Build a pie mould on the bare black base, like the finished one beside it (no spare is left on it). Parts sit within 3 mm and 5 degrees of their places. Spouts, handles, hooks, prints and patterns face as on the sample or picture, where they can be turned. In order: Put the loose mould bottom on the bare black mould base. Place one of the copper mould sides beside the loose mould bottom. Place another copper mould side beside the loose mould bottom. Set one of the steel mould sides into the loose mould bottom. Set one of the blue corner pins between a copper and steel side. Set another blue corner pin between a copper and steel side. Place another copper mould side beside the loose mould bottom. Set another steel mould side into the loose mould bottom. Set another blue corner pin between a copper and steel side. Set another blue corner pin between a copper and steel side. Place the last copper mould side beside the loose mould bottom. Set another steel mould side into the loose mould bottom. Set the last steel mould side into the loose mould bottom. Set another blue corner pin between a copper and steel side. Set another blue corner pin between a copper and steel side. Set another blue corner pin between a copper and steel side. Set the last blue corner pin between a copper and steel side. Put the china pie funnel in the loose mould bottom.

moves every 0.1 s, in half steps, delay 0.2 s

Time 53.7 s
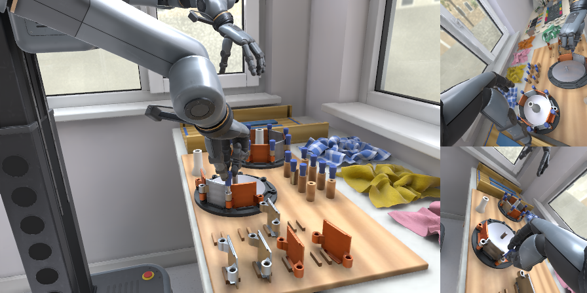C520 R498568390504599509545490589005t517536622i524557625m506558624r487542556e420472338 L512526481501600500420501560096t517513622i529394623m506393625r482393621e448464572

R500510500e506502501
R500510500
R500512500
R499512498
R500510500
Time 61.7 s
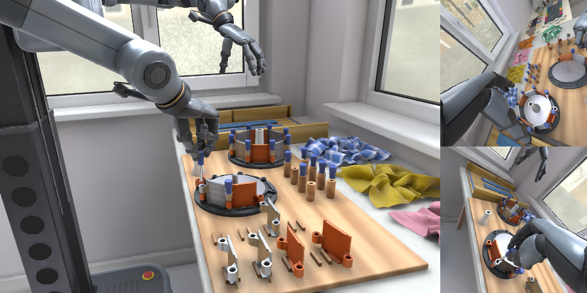C520 R484560400506600508559491580005t516537623i525558625m506559624r486543556e404467338 L512526481501600500420501560096t517513622i529394623m506393625r482393621e448463572

R500510500e503508500
R500510500e503508500
R500512500e503508500
R500510500e506506501
R498510501t507535481i498480491m500482490e503506500
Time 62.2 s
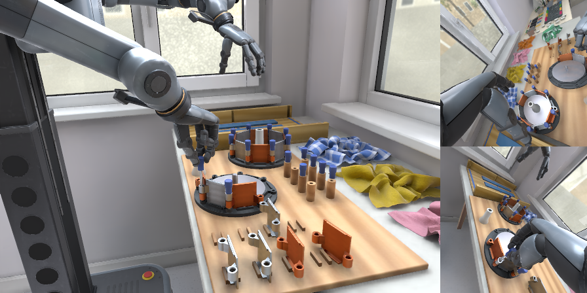C520 R484563400506600508559491580005t516537623i525558625m506559624r486543556e404470338 L512526481501600500420501560096t517513622i529394623m506393625r482393621e448463572

R500510500e503508500
R500510500e503508500
R500510500e503506500
R500512500e500508500
R500512500e503508500
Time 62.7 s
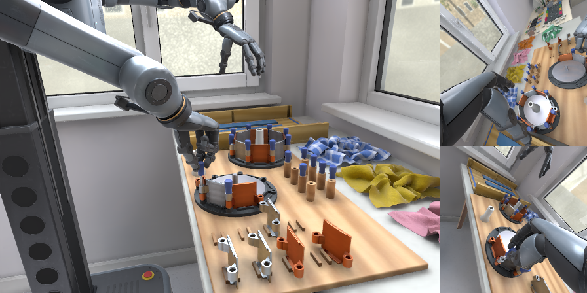C520 R484567400506600508559491580005t516537623i525558625m506559624r486543556e405472338 L512526481501600500420501560096t517513622i529394623m506393625r482393621e448464572

R500510500e504510502
R500510500e503506500
R500510500e504510502
R498510501e501510502
R498510501e501508502
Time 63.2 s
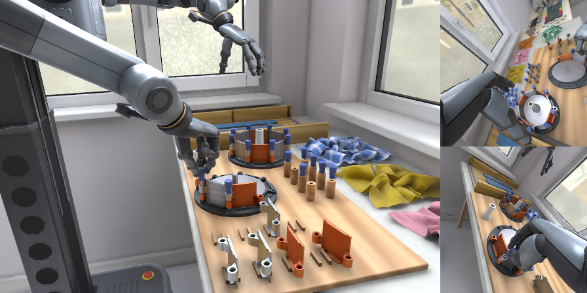C520 R484570400506600508559491580005t516537623i525558625m506559624r486543556e405474338 L512526481501600500420501560096t517513622i529394623m506393625r482393621e448463572

R500510500e503506500
R500512500e503508500
R500508500e501508502
Re501504502
hold
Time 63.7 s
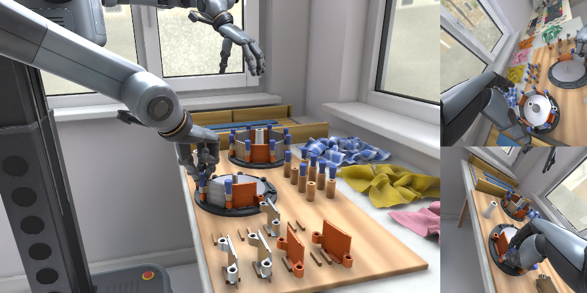C520 R484572400506600508559490580005t516537623i525558624m506559624r486543556e406476339 L512526481501600500420501560096t517513622i529394623m506393625r482393621e448463572

hold
R500502500
hold
Rt504525489i499485494m500487493
R499500498t501508498i500496499m500496499
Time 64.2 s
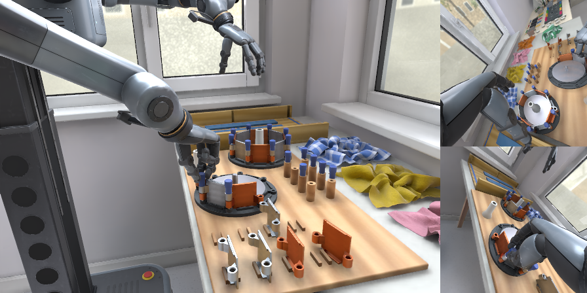C520 R484572400506600508559490580005t516537623i525558625m506559624r486543556e406476339 L512526481501600500420501560096t517513622i529394623m506393625r482393621e448463572

Rt500499500i500501500m500501500
R500500500t500499500i500502500
Rt500499500i500502500m500502500
R500496500t500499500i500502500m500502500
R500490500t500494500i500505500m500505500r500499502
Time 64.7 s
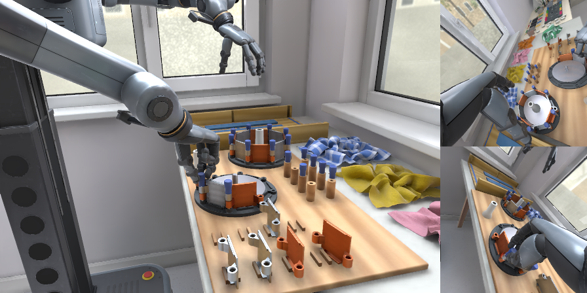C520 R484572400506600508559491580010t516534624i525561625m506561624r486543556e406476339 L512526481501600500420501560096t517513622i529394623m506393625r482393621e448464572

R501476502t501493500i500505500m500506500r500499505
R506464495500502500500t501495500i500503500m500504500r500499505e498472497
R524462472501512502500t500498500m500499500r500499505e492478499
R545466446500524503500i500499500m500498500r500499505e487488500
R557478430498530501500r500499505
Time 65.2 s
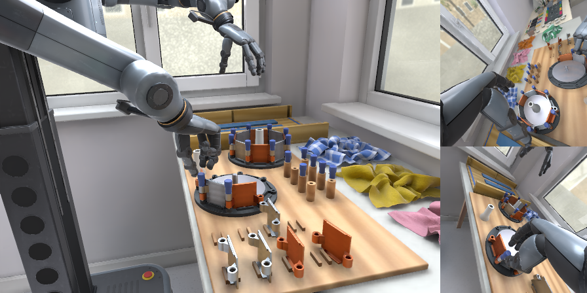C520 R486565398506600508562491578021t517528624i525566625m506567624r487541561e405471338 L512526481501600500420501560096t517513622i529394623m506393625r482393621e448463572

R562492426498532501500t500501500
R565498424500534500500r500500502
R565498424498534501500
R564498425498534501500
R564500425499534498500
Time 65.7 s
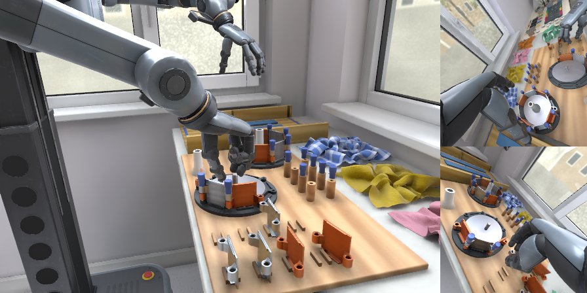C520 R503563377506600505583493555019t517529624i525565625m506565624r487540566e405475339 L512526481501600500420501560096t517513622i529394623m506393625r482393621e448463572

R564502425497532500500
R562506426497532500500
R560516430499532498500
R548528441500528500500
R528536467
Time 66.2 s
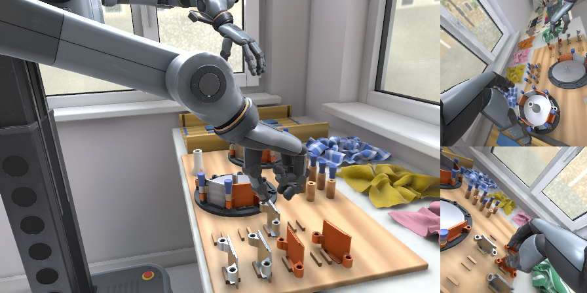C520 R521564357507600502596493527019t517529624i525565625m506565624r487540567e412486340 L512526481501600500420501560096t517513622i529394623m506393625r482393621e448463572

R510536490499504498500
R500520500
hold
hold
hold
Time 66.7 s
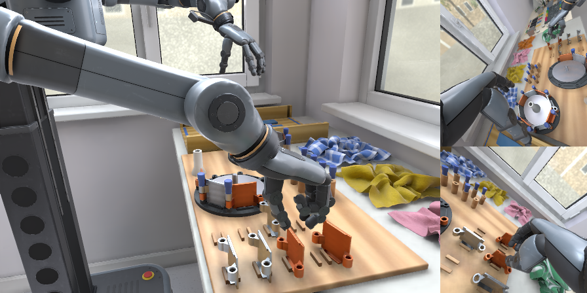C520 R524571352507600502598493521019t517529624i525565625m506565624r487540567e415492342 L512526481501600500420501560096t517513622i529394623m506393625r482393621e448463572

R500512500
R500524500
R500528500
R501528502
R500528500
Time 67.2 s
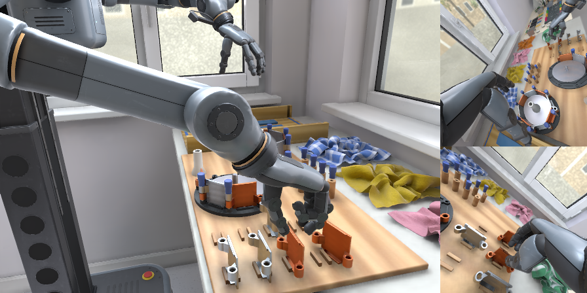C520 R524575352507600502598493521019t517529624i525565625m506565624r487540567e415494343 L512526481501600500420501560096t517513622i529394623m506393625r482393621e448463572

R500522500
R500514500
hold
hold
hold
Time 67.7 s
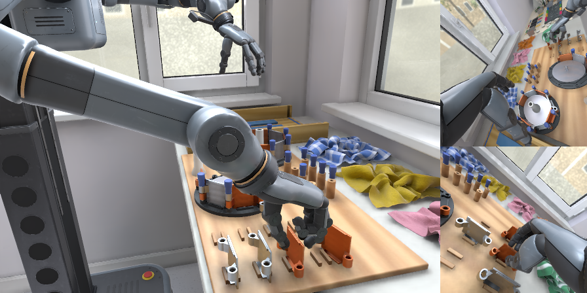C520 R524580352507600501598493521019t517529624i525565625m506565624r487540567e416497344 L512526481501600500420501560096t517513622i529394623m506393625r482393621e448463572

Rt500505500i499494500m500495500
hold
Ri499494500m500495500
Rt500504500i499494500m500495500
Rt500504500i499494500m500495500
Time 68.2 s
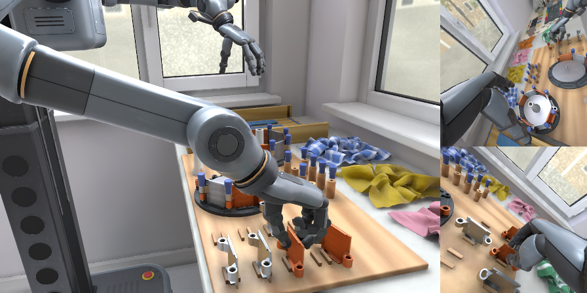C520 R524580352507600501598493521010t517533624i525559625m506560624r487540567e416497344 L512526481501600500420501560096t517513622i529394623m506393625r482393621e448463572

Rt500504500i499493499m500495500
Rt500505500m500495500
Rt500501500i500498499m500497500
Rt502514495i499492497m500495497r500500499
Rt504528487i499485494m500489493r500500497
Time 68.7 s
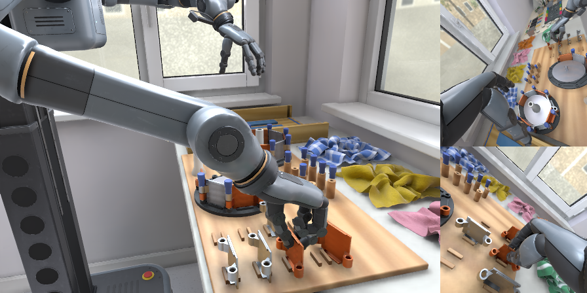C520 R524580352507600501598493521000t517537624i524553625m506554625r487540567e416497344 L512526481501600500420501560096t517513622i529394623m506393625r482393621e448463572

Rt506537479i498480490m500484489
Ri498479489r500500497
R500490500i498478489m500484490r500500497
R500476500t506535481m500484491r500500497
R500456500r500500497
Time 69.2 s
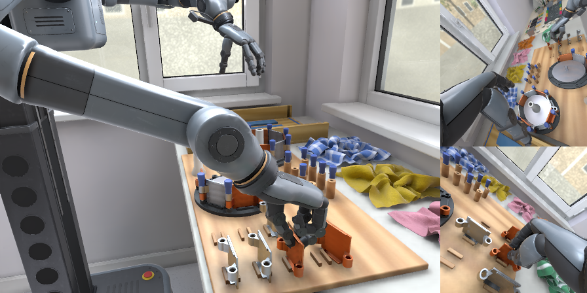C520 R524579352507600501598493521000t517540623i524553625m506553623r487540562e416497344 L512526481501600500420501560096t517513622i529394623m506393625r482393621e448463572

R500432500
R497424510498504501500r500501497
R491432524500514503500
R487450540501524502500
R484466552501532502500r500501498
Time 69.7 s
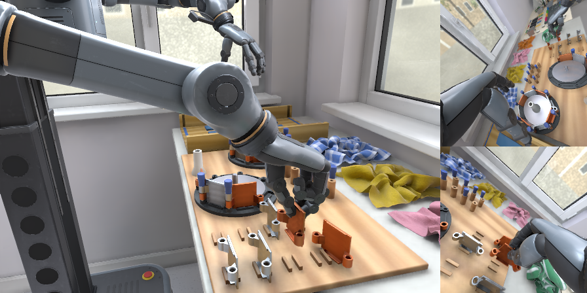C520 R523563355506600501598494516000t516540623i524553625m506553624r487541558e412491342 L512526481501600500420501560096t517513622i529394623m506393625r482393621e448463572

R483480560501536502500
R482486563498536501500
R481488564498538501500
R481490564500538500500
R481492564500536500500
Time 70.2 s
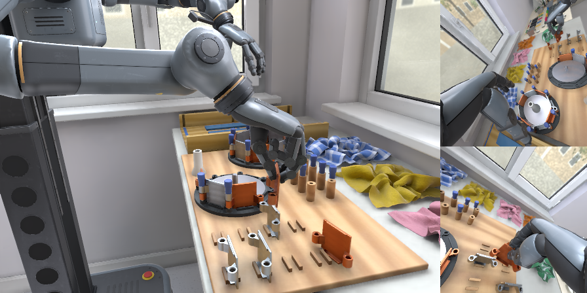C520 R519557371505600499598495483000t516540623i524553625m506553624r487542556e405506351 L512526481501600500420501560096t517513622i529394623m506393625r482393621e448463572

R481490564501536502500
R482490566500538503500
R482492566498538501500
R482492566498536501500e533542540
R481490564500536500500e538538544
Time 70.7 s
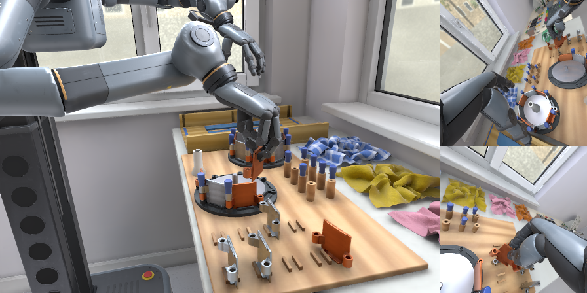C520 R513554390505600497584494446000t516540623i524553625m506553624r487542556e409520363 L512526481501600500420501560096t517513622i529394623m506393625r482393621e448463572

R481490564500536500500
R481492564498536501500
R481492564500536503500
R481492564500536503500
R481492564500538500500e522540606
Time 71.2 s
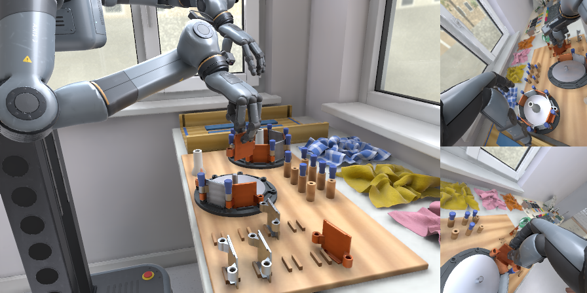C520 R508551408504600495561494421000t516540623i524553625m506553624r487542556e420531378 L512526481501600500420501560096t517513622i529394623m506393625r482393621e448463572

R482492563499536498500e489542653
R479494566498536501500e475528676
R476498565498536501500e474504662
R480504557497530500500e479492623
R491506532497516500500e490492560
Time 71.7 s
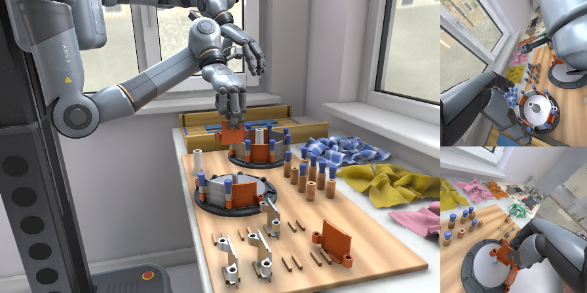C520 R503549423502600494533493406000t516540623i524553625m506553624r487542556e419538416 L512526481501600500420501560096t517513622i529394623m506393625r482393621e448463572

hold
hold
hold
hold
hold
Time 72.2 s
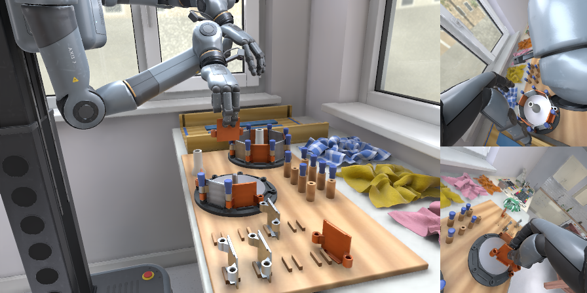C520 R502550427502600492526492404000t516540623i524553625m506553624r487542556e418537424 L512526480501600500420501560096t517513622i529394623m506393625r482393621e448463572

R500500500
R499502498
R498522501502502499500e496502491
R498546507500504497500e495504476
R496570511499506496500e497506460
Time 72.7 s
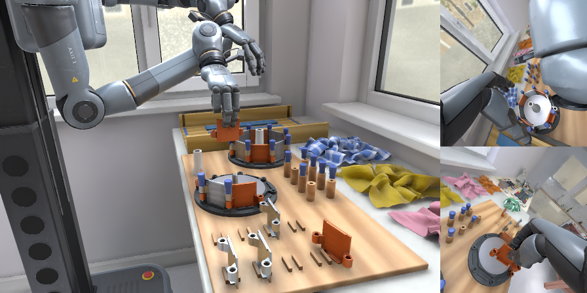C520 R502552428502600493526492404000t516540623i524553625m506553624r487542556e417537423 L512526481501600500420501560096t517513622i529394623m506393625r482393621e448463572

R495586514501506494500e501506452
R496580511501506494500e498504467
R495562506502506496500e494500489
R496534505
hold
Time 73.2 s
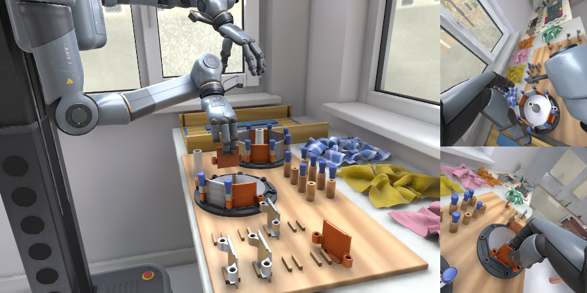C520 R501572430506600492520491402000t516540623i524553625m506553624r487542556e416538414 L512526481501600500420501560096t517513622i529394623m506393625r482393621e448463572

Rt507535481i498477489r500501500
hold
hold
R500500500
R500502500499498498500
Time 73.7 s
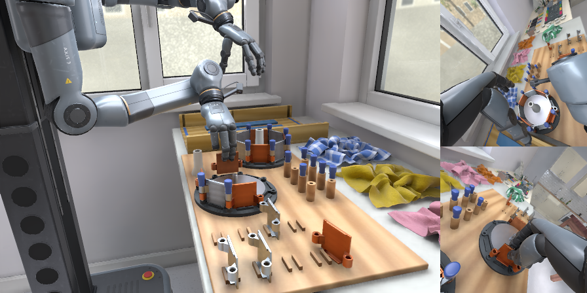C520 R501573431506600493520492402000t517540623i524553625m506553624r486543556e416538415 L512526481501600500420501560096t517513622i529394623m506393625r482393621e448463572

R500506500
R499510498
R500512497
R502510499
R500510500
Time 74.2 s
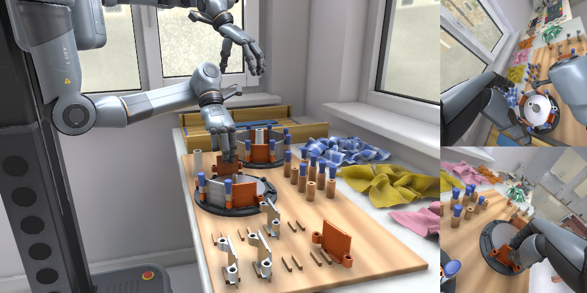C520 R501576430507599492520491402000t517540623i524553625m506553624r486543556e415538414 L512526481501600500420501560096t517513622i529394623m506393625r482393621e448463572

R498510501
R498506501
hold
hold
Rt505529486i498481491m500488493
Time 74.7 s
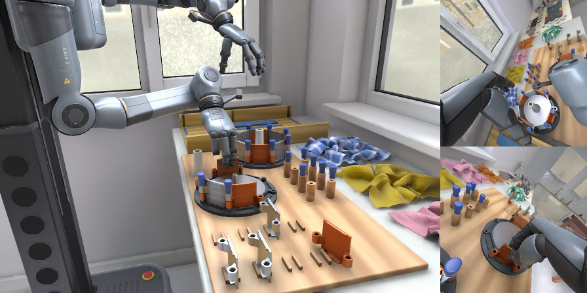C520 R501577431507599492520491403000t517540623i524553625m506553624r486543556e415538414 L512526481501600500420501560096t517513622i529394623m506393625r482393621e448463572

R500500500t502512496i499493497m500495498
Rt500499500i500501500m500501500
Rt500499500
R500498500t500499500i500502500m500502500
R500492500t500499500i500502500m500502500
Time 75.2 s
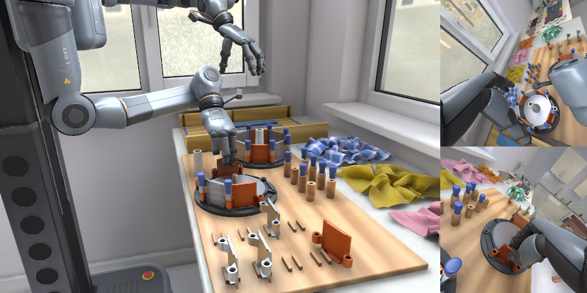C520 R501577431507599492520491403000t516537623i524554625m506554624r486543556e415538414 L512526481501600500420501560096t517513622i529394623m506393625r482393621e448463572

R500478500t500496500i501507500m500505500r500500501
R500462497500498500500t500491499i501510499m500509500r500499505
R505458486498488501500t500491499i501508499r500497506
R510466473500478503500t500496500m500504500r500498507
R512478463500470503500i500501500r500499505
